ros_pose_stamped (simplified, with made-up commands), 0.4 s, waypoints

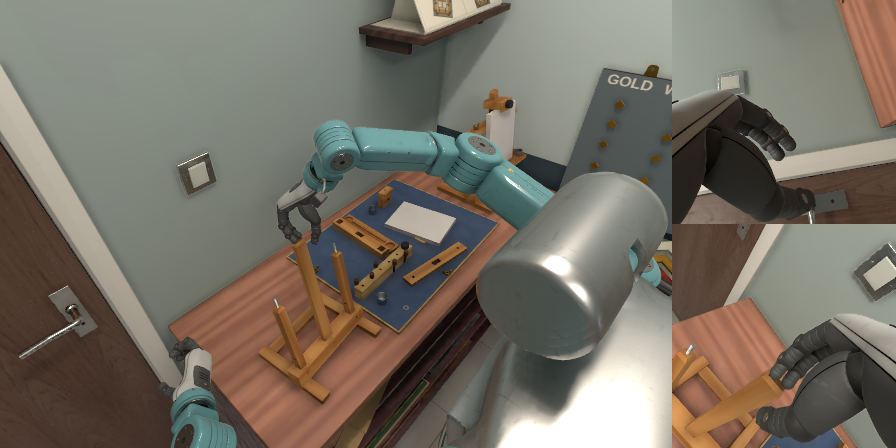R 553 7 1166, -15 0 -99, 94 30 -15, 29, tips 15 25 124, 24 68 125, 7 69 125. L 588 333 1032, 81 33 -48, -49 84 -25, 41, tips 15 -19 125, 23 -75 126, 6 -75 126. Base. Camera 67 376 1696, 56 -53 -64, -72 -69 -6
right_pose: {position: {x: 0.5530, y: 0.0067, z: 1.1656}, orientation: {x: -0.591, y: -0.803, z: 0.048, w: 0.061}}
right_gripper: {position: 0.0285}
right_thumb: {thumb_x: 0.0149, thumb_y: 0.0246, thumb_z: 0.1241}
right_index: {index_x: 0.0236, index_y: 0.0677, index_z: 0.1247}
right_middle: {middle_x: 0.0066, middle_y: 0.0686, middle_z: 0.1245}
left_pose: {position: {x: 0.5875, y: 0.3329, z: 1.0322}, orientation: {x: -0.285, y: 0.813, z: 0.024, w: 0.508}}
left_gripper: {position: 0.0414}
left_thumb: {thumb_x: 0.0148, thumb_y: -0.0186, thumb_z: 0.1246}
left_index: {index_x: 0.0232, index_y: -0.0749, index_z: 0.1259}
left_middle: {middle_x: 0.0064, middle_y: -0.0751, middle_z: 0.1257}
base: {forward: 0.0000, left: 0.0000, turn_left: 0.000}

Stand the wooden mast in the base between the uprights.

right_pose: {position: {x: 0.5501, y: 0.0061, z: 1.1485}, orientation: {x: -0.590, y: -0.803, z: 0.057, w: 0.065}}
right_gripper: {position: 0.0316}
right_thumb: {thumb_x: 0.0148, thumb_y: 0.0247, thumb_z: 0.1241}
right_index: {index_x: 0.0241, index_y: 0.0722, index_z: 0.1263}
right_middle: {middle_x: 0.0056, middle_y: 0.0699, middle_z: 0.1257}
left_pose: {position: {x: 0.5880, y: 0.3329, z: 1.0320}, orientation: {x: -0.285, y: 0.813, z: 0.024, w: 0.507}}
left_gripper: {position: 0.0416}
left_thumb: {thumb_x: 0.0149, thumb_y: -0.0179, thumb_z: 0.1246}
left_index: {index_x: 0.0232, index_y: -0.0756, index_z: 0.1259}
left_middle: {middle_x: 0.0064, middle_y: -0.0756, middle_z: 0.1256}
base: {forward: -0.0001, left: 0.0000, turn_left: 0.000}
